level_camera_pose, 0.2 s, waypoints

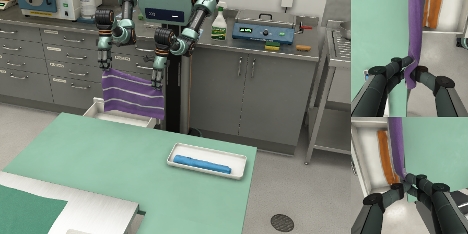R -322 772 1599, -2 95 -30, -28 -29 -91, 0, tips 0 -6 144, 12 2 147, -12 2 146. L -77 828 1524, -14 97 -20, 28 23 93, 0, tips 0 7 146, 12 -3 147, -12 -5 148. Base. Camera 1884, 1 55 84, 100 -1 0
R420693650498595470472471409000t500500500i500500500m500500500 L481707631486597480528523593000t500500500i500500500m500500500 B500500500

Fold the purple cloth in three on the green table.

R419694648498596471472472408000t500523486i500481488m500483490 L480708629486597481528523593000t500472483i500522488m500523488 B497500500
